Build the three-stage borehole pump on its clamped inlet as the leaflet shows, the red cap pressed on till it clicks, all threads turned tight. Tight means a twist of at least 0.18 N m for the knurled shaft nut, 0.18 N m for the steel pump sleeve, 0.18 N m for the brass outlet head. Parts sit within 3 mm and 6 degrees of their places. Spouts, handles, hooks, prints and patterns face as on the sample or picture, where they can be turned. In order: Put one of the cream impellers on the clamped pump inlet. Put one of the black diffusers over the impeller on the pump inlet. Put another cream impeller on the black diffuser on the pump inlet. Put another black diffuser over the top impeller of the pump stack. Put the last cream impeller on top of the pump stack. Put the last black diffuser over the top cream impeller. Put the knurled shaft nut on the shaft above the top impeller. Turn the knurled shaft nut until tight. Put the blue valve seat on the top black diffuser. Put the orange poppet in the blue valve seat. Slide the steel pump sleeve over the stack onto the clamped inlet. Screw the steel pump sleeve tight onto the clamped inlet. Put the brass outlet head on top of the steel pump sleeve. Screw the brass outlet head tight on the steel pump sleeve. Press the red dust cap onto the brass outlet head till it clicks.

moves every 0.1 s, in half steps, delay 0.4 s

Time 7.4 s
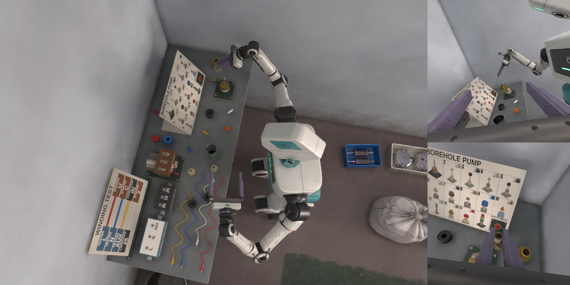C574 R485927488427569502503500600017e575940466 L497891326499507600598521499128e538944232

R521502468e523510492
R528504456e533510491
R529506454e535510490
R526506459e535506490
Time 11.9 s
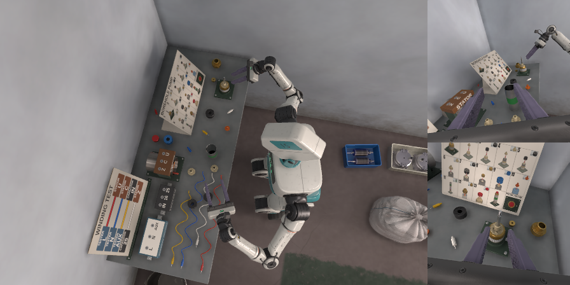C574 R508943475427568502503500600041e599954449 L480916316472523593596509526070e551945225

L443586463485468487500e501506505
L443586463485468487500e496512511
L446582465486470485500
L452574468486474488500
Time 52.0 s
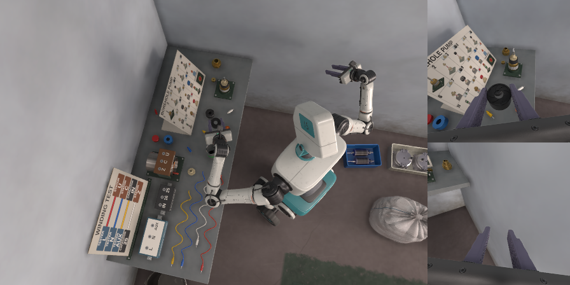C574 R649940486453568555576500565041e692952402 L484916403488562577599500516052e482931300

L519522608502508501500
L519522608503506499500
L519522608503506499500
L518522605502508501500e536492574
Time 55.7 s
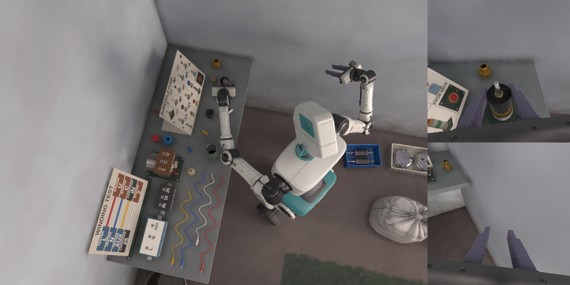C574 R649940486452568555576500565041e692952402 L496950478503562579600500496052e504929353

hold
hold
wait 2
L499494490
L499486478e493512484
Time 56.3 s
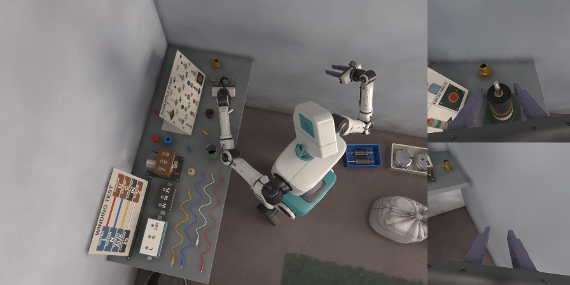C574 R649940486452568555576500565041e692952402 L496950478503562579600500496071e504929353

L496478459
L495472444
L482468434500496500500
L467466428500494500471
L450468423500490500500
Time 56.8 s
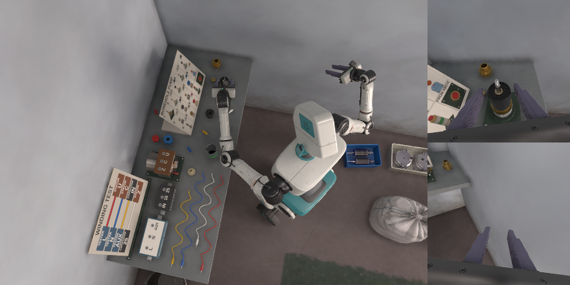C574 R649940486452568555576500565041e692952402 L496948475503562579600500496071e503930352

L437470420500488500500
L429470418500486500500
L427470419500484500500e472500440
L428470417498484499500e476498442
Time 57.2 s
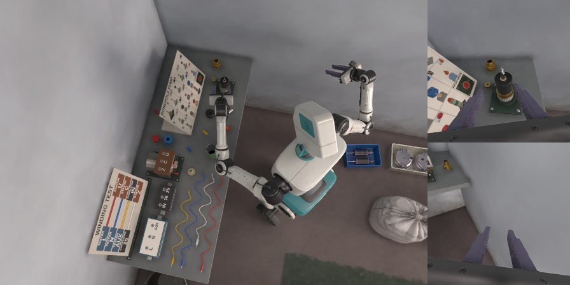C574 R649940486452568555576500565041e692952402 L490941460500561579600500500071e496934341

L428472417498486499500
L427472419500486500500
L429474418502484501500
L441490413500484500500
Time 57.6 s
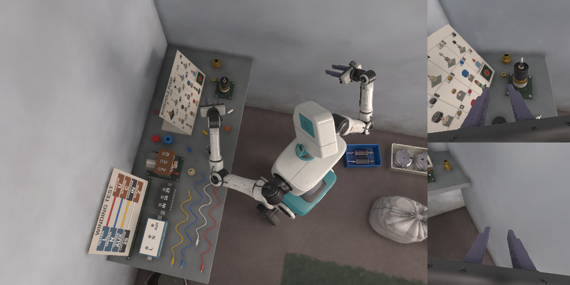C574 R649940486452568555576500565041e692952402 L475934441491561579599500512042e489934327

L455508410500484500500
L469526406500484500500
L480540403500486500500e517526402
L485548401500486500500
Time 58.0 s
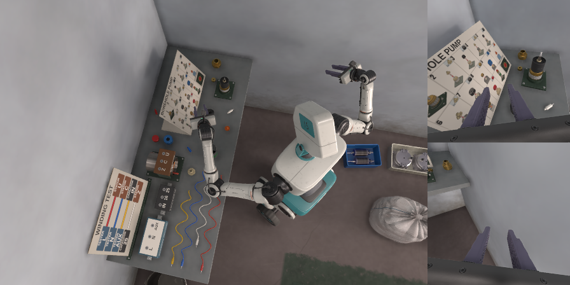C574 R649940486452568555576500565041e692952402 L460929423481560577597500523042e484933313

L486550400500484500500
L486550400500484500500
L488548401500484500500
L489548403500486500500e550486397
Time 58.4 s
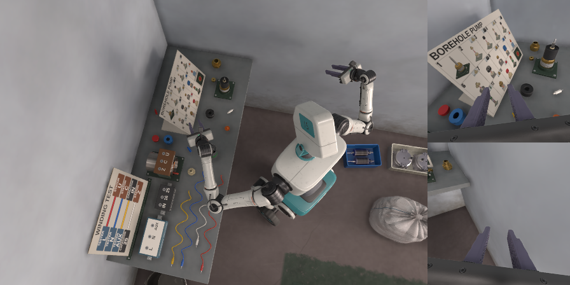C574 R649940486452568555576500565041e692952402 L453935401472560575594500534042e485936293

L488546408500486500500e564514421
L488550408500486500500e577532438
L487552402500484500500e586536443
L486552400498484499500
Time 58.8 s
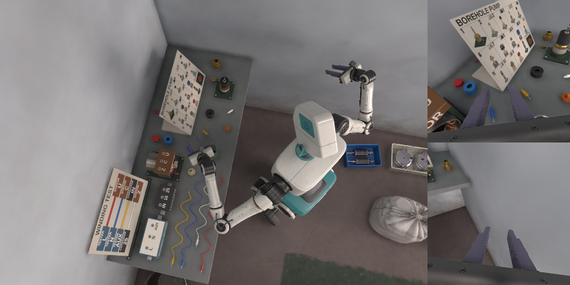C574 R649940486452568555576500565041e692952402 L451946379463559572589500546042e493936267

L486550404498484499500
L488540424498488499500
L493528448500492500500
L497518473
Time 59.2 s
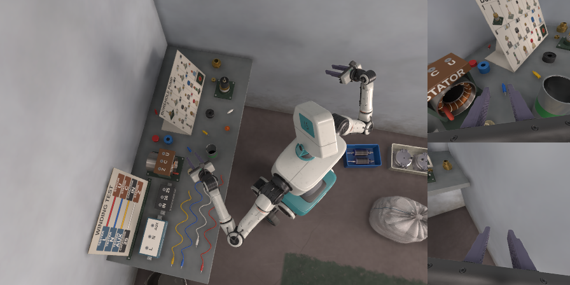C574 R649940486452568555576500565041e692952402 L448956358455558568584500555042e510941251

L499508490498498499500
L498502499498498499500
hold
hold
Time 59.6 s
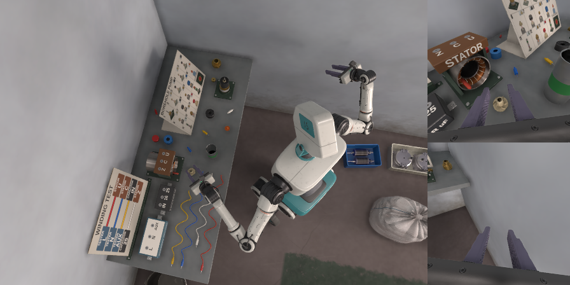C574 R649940486452568555576500565041e692952402 L446963343451558565579500561042e525945245

L499508502
L497516505
L495526509
L494534510
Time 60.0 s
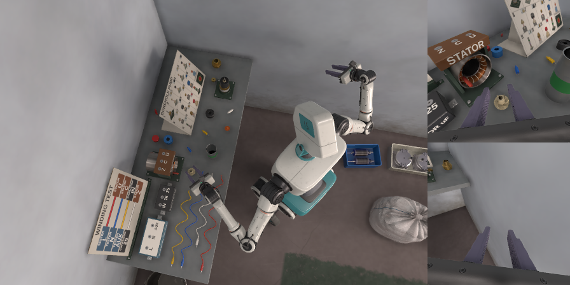C574 R649940486452568555576500565041e692952402 L446963343450559564579500562042e526946245

L493534508
L497528505
L499520502
L500514500
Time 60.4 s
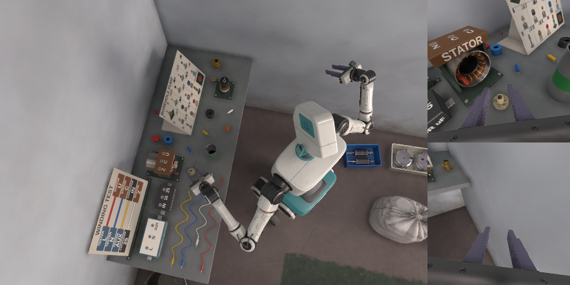C574 R649940486452568555576500565041e692952402 L445967344450559564579500562042e526947246

hold
hold
hold
L500500500500500500472
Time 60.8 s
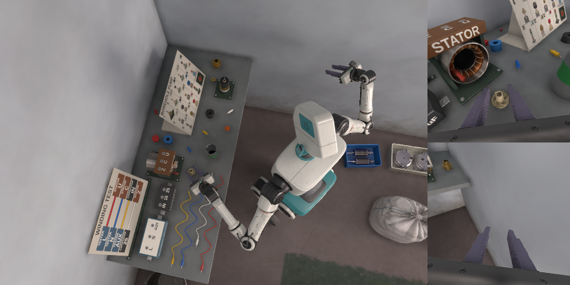C574 R649940486452568555576500565041e692952402 L445973345450559564579500562042e527948247

hold
hold
hold
hold
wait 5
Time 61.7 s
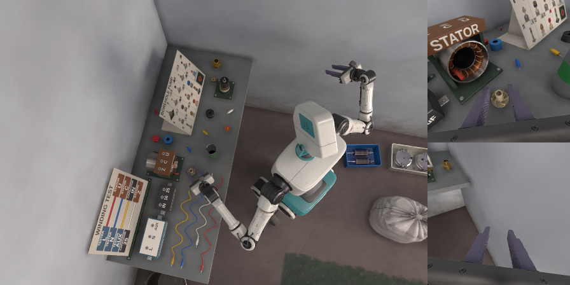C574 R649940486452568555576500565041e692952402 L445974345450559564579500562036e527949247

L500500500500500500496
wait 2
L500490500
L501478503
L504464514500502500500
L504452530500504500500
L506446554500506500500
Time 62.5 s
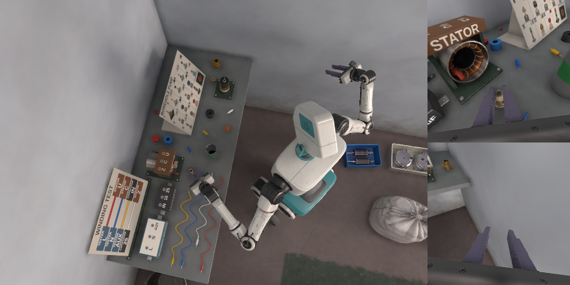C574 R649940486452568555576500565041e692952402 L445973345450559564579500562017e527949247

L511448578500508500500
L513448590500508500500
L513448593500510500500
L512448595503510499500
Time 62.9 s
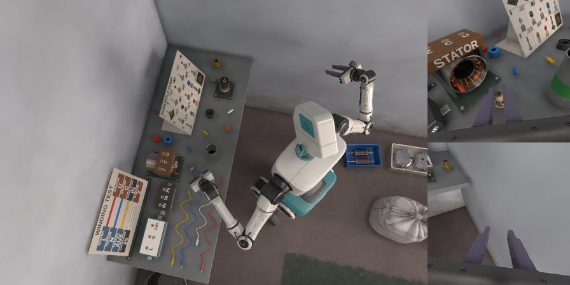C574 R649940486452568555576500565041e692952402 L445965350451559565580500560017e522947248

L514448596503510499500
L515448599500510500500
L513448598500510500500
L513446598502510501500
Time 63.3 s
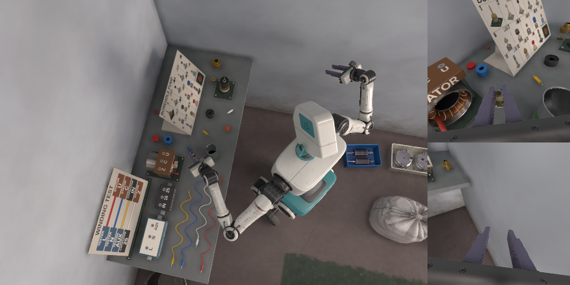C574 R649940486452568555576500565041e692952402 L448953370456559567584500555017e505943258

L514446596502510501500
L514446596503510499500
L516448597503510499500
L522456594502510501500
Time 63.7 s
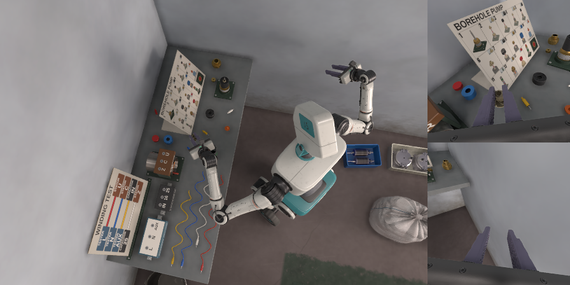C574 R649940486453568555576500565041e692952402 L451942391461560570587500549017e492942279

L533464591502510501500
L549476588502510501500
L560488585500508500500e517492579
L567494584500508500500
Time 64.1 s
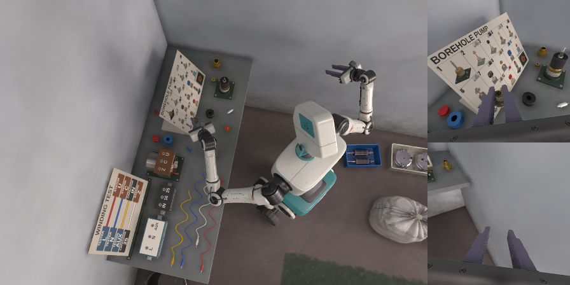C574 R649940486453568555576500565041e692952402 L454931413466559573591500542017e486938303

L571496585502510501500
L572498583502510501500
L571498582500510500500
L569498581500510500500
